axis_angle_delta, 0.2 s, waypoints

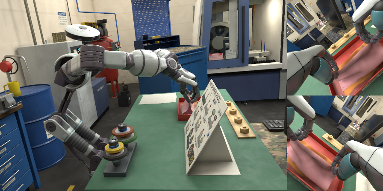R 822 -333 100, 0 0 -100, 100 5 0, 0, tips 22 51 150, 30 69 153, 6 68 152. L 840 -146 99, 0 0 -100, -96 29 0, 0, tips 22 -52 150, 30 -71 153, 6 -70 152. Base. Camera 668 -1687 546, -9 96 -28, 99 6 -11

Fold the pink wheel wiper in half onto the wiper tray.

right position: 1.2 -0.1 -0.7; rotation: -0.01 -1.00 -0.08 0.2; thumb: 0.1 0.8 -0.3; index: -0.1 -0.6 -0.2; middle: 0.0 0.0 0.0
left position: 1.2 -0.1 -0.8; rotation: -0.05 -0.99 -0.12 0.2; thumb: 0.1 -0.7 -0.2; index: 0.0 0.7 -0.2; middle: 0.0 0.1 -0.1
base: 0.0 0.0 0.0
